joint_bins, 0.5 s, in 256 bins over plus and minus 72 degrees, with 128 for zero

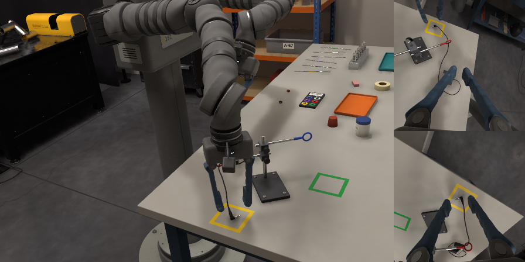R joints 99 -5 117 66 46 83 -33, 610 -483 57, 0 0 -100, -72 -69 0, 46. L joints 88 -1 -90 82 -99 65 -18, 457 -269 152, -8 -59 -81, -98 -11 18, 16. Camera 1012 -1060 617, -56 68 -47, 80 58 -12

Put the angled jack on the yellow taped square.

136 127 125 128 119 137 126 94 128 128 128 128 128 128 128 32
